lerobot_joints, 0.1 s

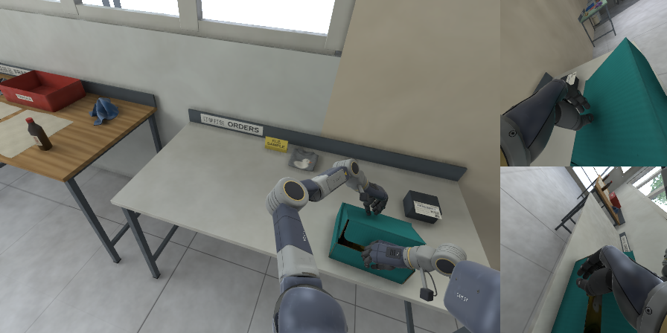R joints 36 53 -72 107 66 -71 -31, 438 -1 120, 23 8 -97, 9 99 10, 3, tips 15 38 124, 21 56 126, 4 56 126, -12 57 122, -30 60 111. L joints 17 97 -109 48 -29 52 123, 635 6 173, -2 -19 -98, -35 92 -18, 9, tips 18 -31 126, 21 -56 126, 4 -56 125, -13 -56 122, -27 -59 109. Torso joints 545. Base. Camera -106 276 923, 72 22 -66, 32 -95 4
{"right_j1.pos": 36.3, "right_j2.pos": 52.9, "right_j3.pos": -71.7, "right_j4.pos": 106.6, "right_j5.pos": 66.3, "right_j6.pos": -70.9, "right_j7.pos": -31.3, "right_grip.pos": 3, "right_thumb_x.pos": 15.3, "right_thumb_y.pos": 37.7, "right_thumb_z.pos": 124.2, "right_index_x.pos": 20.8, "right_index_y.pos": 55.6, "right_index_z.pos": 125.5, "right_middle_x.pos": 4.2, "right_middle_y.pos": 55.5, "right_middle_z.pos": 125.7, "right_ring_x.pos": -12.4, "right_ring_y.pos": 56.8, "right_ring_z.pos": 121.9, "right_little_x.pos": -30.4, "right_little_y.pos": 60.3, "right_little_z.pos": 110.6, "left_j1.pos": 16.5, "left_j2.pos": 97.3, "left_j3.pos": -109.5, "left_j4.pos": 47.6, "left_j5.pos": -29.2, "left_j6.pos": 52.4, "left_j7.pos": 122.6, "left_grip.pos": 10, "left_thumb_x.pos": 18.1, "left_thumb_y.pos": -31.4, "left_thumb_z.pos": 125.6, "left_index_x.pos": 21.2, "left_index_y.pos": -55.9, "left_index_z.pos": 125.7, "left_middle_x.pos": 4.0, "left_middle_y.pos": -56.0, "left_middle_z.pos": 125.1, "left_ring_x.pos": -12.7, "left_ring_y.pos": -56.5, "left_ring_z.pos": 121.6, "left_little_x.pos": -27.3, "left_little_y.pos": -58.6, "left_little_z.pos": 109.0, "t1.pos": 545.2, "forward.pos": 0.0, "left.pos": 0.0, "turn_left.pos": 0.0}

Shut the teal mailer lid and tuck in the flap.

{"right_j1.pos": 36.1, "right_j2.pos": 53.5, "right_j3.pos": -70.6, "right_j4.pos": 107.3, "right_j5.pos": 67.5, "right_j6.pos": -71.9, "right_j7.pos": -30.2, "right_grip.pos": 3, "right_thumb_x.pos": 15.3, "right_thumb_y.pos": 37.6, "right_thumb_z.pos": 124.3, "right_index_x.pos": 20.6, "right_index_y.pos": 55.5, "right_index_z.pos": 125.5, "right_middle_x.pos": 4.2, "right_middle_y.pos": 55.7, "right_middle_z.pos": 125.8, "right_ring_x.pos": -12.4, "right_ring_y.pos": 57.5, "right_ring_z.pos": 121.9, "right_little_x.pos": -36.4, "right_little_y.pos": 58.3, "right_little_z.pos": 109.6, "left_j1.pos": 16.6, "left_j2.pos": 96.7, "left_j3.pos": -109.6, "left_j4.pos": 47.6, "left_j5.pos": -29.3, "left_j6.pos": 52.3, "left_j7.pos": 122.2, "left_grip.pos": 18, "left_thumb_x.pos": 18.1, "left_thumb_y.pos": -24.5, "left_thumb_z.pos": 126.6, "left_index_x.pos": 21.2, "left_index_y.pos": -55.5, "left_index_z.pos": 125.5, "left_middle_x.pos": 4.1, "left_middle_y.pos": -56.4, "left_middle_z.pos": 124.2, "left_ring_x.pos": -12.7, "left_ring_y.pos": -56.7, "left_ring_z.pos": 121.6, "left_little_x.pos": -27.4, "left_little_y.pos": -58.7, "left_little_z.pos": 109.0, "t1.pos": 545.2, "forward.pos": -0.1, "left.pos": 0.0, "turn_left.pos": 0.0}
